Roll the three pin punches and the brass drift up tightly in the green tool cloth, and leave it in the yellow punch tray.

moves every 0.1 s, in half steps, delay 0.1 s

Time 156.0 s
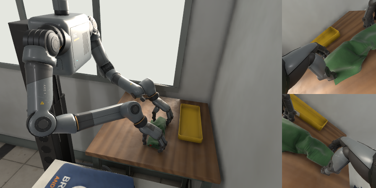C529 R524663419504600505596498473064t517504624i527582625m506586625r484581621e418611384 L539662465500600493405503530056t516493623i527420625m506421624r485422621e451617539

R500506498i500495500m500495500r500495500 Li500505500m500505500r500505500
Ri500495500m500495500r500495500 Lt500494500i500505500m500505500r500505500
R500506500t500505500i500495500m500495500r500495500 Lt500494500i499505500m500505500r500505500
Rt500506500i499495500m500495500r500495500 Lt500494501i499506500m500505500r500505500
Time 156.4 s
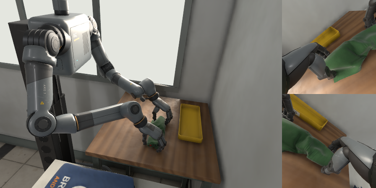C529 R524663419504600505596498473057t517505624i526577625m506580625r485575621e417611383 L539662465501600493405503530045t517488623i526426625m506427624r485428621e451617539

Ri499494500m500495500r500495500 Lt500494500i499506500m500505500r500505500
R500504498t500506500i499494500m500495500r500495500 Li499506500m500505500r500505500
Rt500507500i499494500m500495500r500495500 Lt500494500i499506500m500505500r500505500
R500506498t500507500i499493499m500495500r500495500 Lt500494500i499506500m500505500r500505500
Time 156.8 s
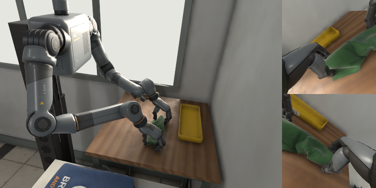C529 R524663419504600505596498473047t517509623i526571625m506574624r486568621e417611383 L539662465501600493405503530034t516483623i525432625m506433624r486434621e451617539

Rt500507500i499493499m500495500r500495500 Li499507499m500505500r500505500
Rt500507500i499494500m500495500r500495500 Lt500494500i499507499m500505500r500505500
Rt500507500i500495500m500495500r500495500 Lt500494500i499506500m500505500r500505500
Rt500508500i500495500m500495500r500495500 Lt501494500i500505500m500505500r500505500
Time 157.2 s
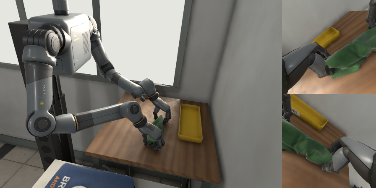C529 R523663419504600505596498473038t516512624i525565625m506568625r486562621e417611383 L539662465501600493405503530022t516478624i525440625m506439625r486440621e451617539

R502504498t500508500i499493500m500495500r500495500 Lt501494500i499505500m500505500r500505500
Rt500508500m500495500r500495500 Lt500494500i499507500m500505500r500505500
Rt500508500i499493499m500495500r500494500 Lt500494500m500505500r500505500
R502506500t501509500i499492499m500495500r500494500 Lt500493500i499508499m500505500r500505500
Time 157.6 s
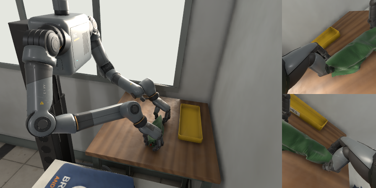C529 R524663419504600505596498473027t516517624i525559626m506562625r487556621e417611383 L540662465501600493405503530011t517473624i524445626m506445625r487446621e451617539

Rt501509500i499493499m500495500r501494500 Lt500493500i499507498m500505500r500505500
Rt501510499i499493499m500495500r501494500 Lt500493500m500505500r500504500
R502506498t501512499i499492498m500495500
Ri499492498m500495500 L502506500t501486496i499508497m500503498
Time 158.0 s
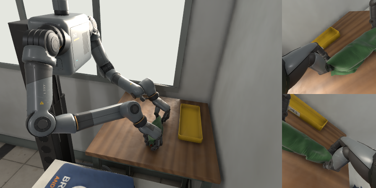C529 R524663419504600505596498473018t516520624i524555626m506556625r487549622e417611383 L539662465501600493405503530002t516469625i524450625m506451625r487452621e451617539

R502504498t501506500i500497499m500495500 Lt503476492i499513495m500506497
Rt501505499m500495500 Lt504469488i499517492m500508496
Rt501512498i499493498m500499499
Rt502523495i499487496m500497498
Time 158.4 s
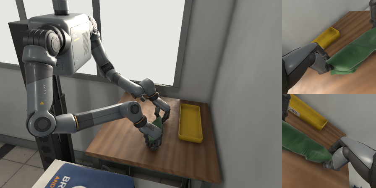C529 R524663419504600505596498473015t516521624i524555626m506550625r487547621e417611383 L540662465501600493404503530000t516466624i524450625m506453624r487452621e451617539

Rt503531491i498481493m500495496
R500506500t504533489i498478491m500494496
Rm500493497
hold
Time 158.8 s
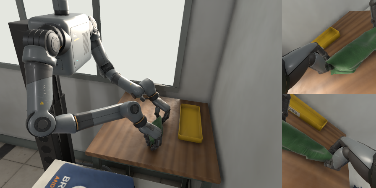C529 R524663419504600505596497473010t515526624i524556626m506549623r487547621e417611384 L540662465501600493405503530000t516466624i524449625m506453624r487452621e451617539

R502506498i498477491
Rt505531490m500494497
Ri498476490m500494497
hold
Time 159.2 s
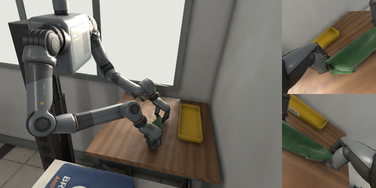C529 R524663419504600505596497473009t515527624i524556626m506548624r487547621e417611384 L540662465501600493405503530000t516466624i524449625m506453624r487452621e451617539

Rt505532489m500494497
hold
hold
hold
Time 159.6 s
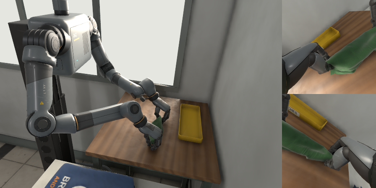C529 R524663419504600505596497473008t514527624i524556627m506546623r487547621e417611384 L540662465501600493405503530000t516466624i524449625m506453624r487452621e451617539

hold
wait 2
R500500500 L502498500
R500492500 L500490500
R502486500 L502484500
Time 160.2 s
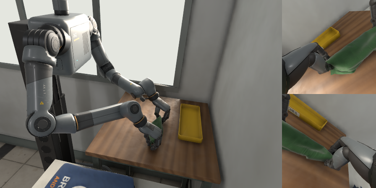C529 R524663419504600505596498473007t514528624i524557627m506545623r487547621e417611383 L540661465501600493404503530000t516466624i524449625m506453624r487452621e451617539

R500482500 L500480500
R500480500m500495498 L500480500
R500480500 L500480500
R500482498t505524491 L500482500
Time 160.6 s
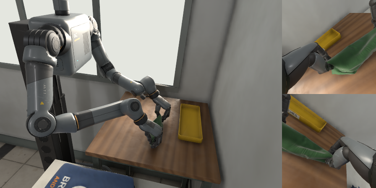C529 R524659419504600505596498473000t515535622i524550625m506548624r487547621e417611383 L540658465501600493404503529000t516466624i524449625m506453624r487452621e451617539

R500484498 L500484500
L500490500
R498496500m500492496
hold
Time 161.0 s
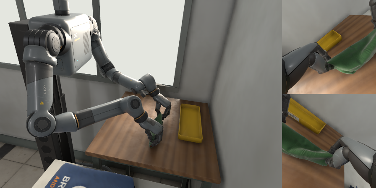C529 R524657419504600505596498473000t515535623i524550625m506548625r487547621e418611382 L540655465501600493405503530000t516466624i524449625m506453624r487452621e452617539

hold
Rt505524490
hold
R500498500 L500496500
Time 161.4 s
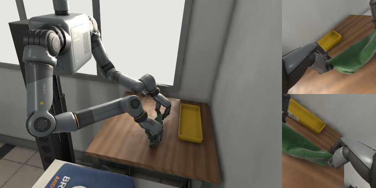C529 R524656419504600505596498473000t515535623i524550625m506547625r487547621e417611382 L540655465501600493405503530000t516466624i524449625m506453624r487452621e452617539

R500490500 L500490502
R498482500 L500482502
R498478498 L500478502
R498478498 L500478502
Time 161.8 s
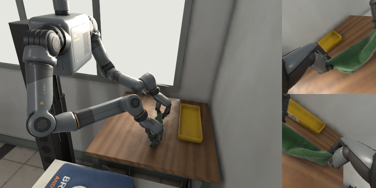C529 R524655419504600505596498473000t515535623i524550625m506547625r487547621e418610382 L540653465501600493405503530000t516466624i524449625m506453624r487452621e452617539

R500478498 L500478502
R500480500 L500482502
R498488500 L500488502
R498494500 L500494502
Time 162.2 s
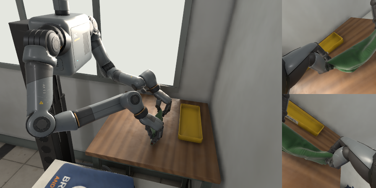C529 R524651418504600505596498473000t515535623i524550625m506547625r487547621e418610381 L540649465501600493405503530000t516466624i524449625m506453625r487452621e452616539

hold
Lm500507496
hold
R500496500 L500496502
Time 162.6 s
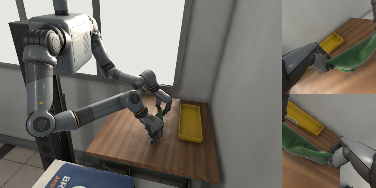C529 R524650418504600505596498473000t515535623i524550625m506547625r487547621e418610381 L540649465501600493405503530000t516466624i524449625m506453624r487452621e453616539

R510486503 L509486505
R523474509 L523474509
R536464515 L536466515
R546462519 L547462521
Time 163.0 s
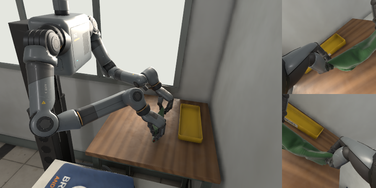C529 R527647420504600505596498473000t515535623i524550625m506547625r487547621e421610382 L543645467501600493405503530000t516465624i524449625m506453624r487452621e454615539

R557468524e566496516 L557470528
R566478530e574494521 L562480533
R572488535e574492531 L566490536
R574494535e574490537 L566496536502500498500
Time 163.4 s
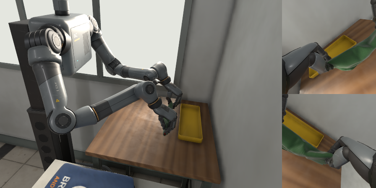C529 R541641425504600505596498473000t515535623i524550625m506547625r487547621e435609386 L556640473501600493405503530000t516465624i524449625m506453624r487452621e463612540

R574496535e571486539 L567498538
R574496535498500500500 L567498538
R574496535 L567496538
R574496535 L567496538502500498500
